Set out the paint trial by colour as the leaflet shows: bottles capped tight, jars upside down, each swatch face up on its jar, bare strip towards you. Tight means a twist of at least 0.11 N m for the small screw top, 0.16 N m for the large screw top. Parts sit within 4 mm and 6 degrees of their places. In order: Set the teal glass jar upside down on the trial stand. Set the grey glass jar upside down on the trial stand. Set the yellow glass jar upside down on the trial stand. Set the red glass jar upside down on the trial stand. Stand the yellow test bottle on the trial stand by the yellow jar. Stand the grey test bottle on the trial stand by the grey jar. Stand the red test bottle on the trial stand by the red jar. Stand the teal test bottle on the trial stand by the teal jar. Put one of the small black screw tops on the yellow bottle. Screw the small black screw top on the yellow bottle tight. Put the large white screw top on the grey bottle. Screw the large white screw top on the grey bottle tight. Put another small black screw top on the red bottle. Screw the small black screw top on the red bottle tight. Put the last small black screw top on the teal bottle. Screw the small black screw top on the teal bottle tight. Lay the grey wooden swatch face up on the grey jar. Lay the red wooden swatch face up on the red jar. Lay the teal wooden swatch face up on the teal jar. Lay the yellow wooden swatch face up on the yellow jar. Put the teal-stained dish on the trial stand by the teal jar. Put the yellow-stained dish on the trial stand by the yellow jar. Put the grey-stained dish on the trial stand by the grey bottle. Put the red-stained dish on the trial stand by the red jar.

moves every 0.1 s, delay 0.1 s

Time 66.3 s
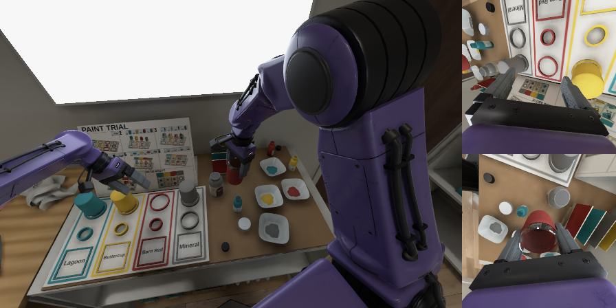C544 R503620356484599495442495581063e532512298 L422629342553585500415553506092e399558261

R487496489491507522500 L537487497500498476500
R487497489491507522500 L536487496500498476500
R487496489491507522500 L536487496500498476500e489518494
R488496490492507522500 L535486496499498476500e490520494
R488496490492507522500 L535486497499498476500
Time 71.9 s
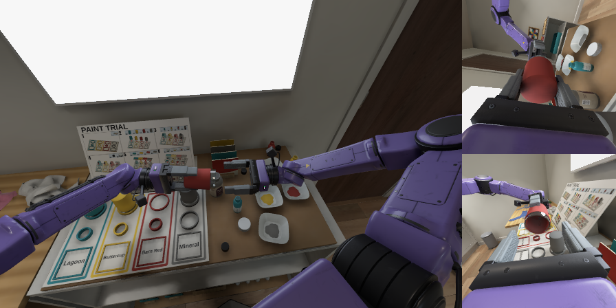C544 R498613344400505494494500600088e602550314 L471613340599514507486599499061e395575261

R556516537499503485500e474459501 L466505508498499524500
R556517538500503484475e475467502 L466505508498499525500
R556517538500503484500e480477502 L466505508498499525500
R556517538500503484500e486488503 L466505508497499525500
R556517539500503484500e490494505 L466505508497499524500
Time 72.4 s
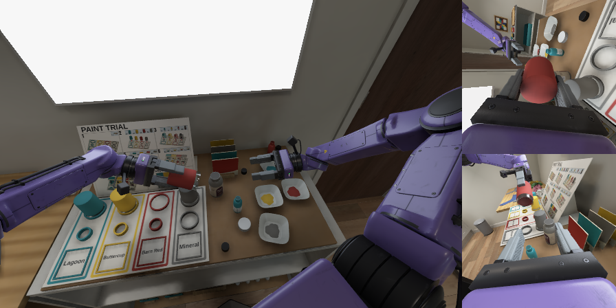C544 R521620359403526498499502600063e594538314 L456615343588547507453588495061e397562261

R556517539500504484500e491498507 L466506507497499524500
R557517539500504484500e492502509 L466508507498499524500
R556517538499504484500e492506510 L468509506498499525500
R557517538499503484500e493510512 L469510506498499525500
R557516538500503484500e493513514 L471512506498498525500
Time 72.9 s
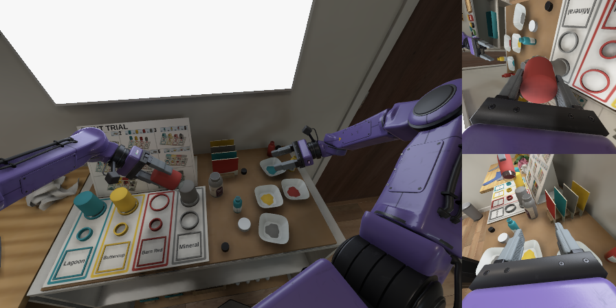C544 R544627375412547503504502600063e591539318 L443618346566575506426566491061e402553262

R557516539500503484500 L473514505498499525500
R557516539500504484500 L474517505498499525500
R555516537500504485500 L477521504498499525500
R552515535500504486500 L480525503498499524500
R543513528500503488500 L483528502498499524500
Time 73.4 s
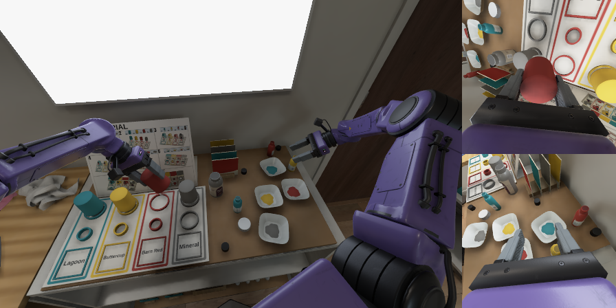C544 R568634391424565506509501600063e589548324 L432626348535594503407535487061e411548266

R532509522500502491500 L486531501498499524500
R518505512 L487534500498499524500
R508502506500501497500 L488536500498499523500
L492534500498499517500
L496530500
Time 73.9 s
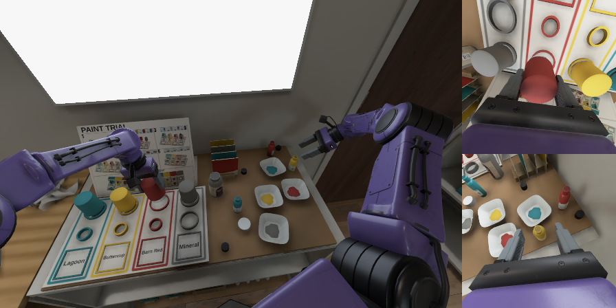C544 R576636397430571507511500599063e588553326 L426641348503600500401503485061e422550272

L498520499
L499510500
hold
hold
hold
hold
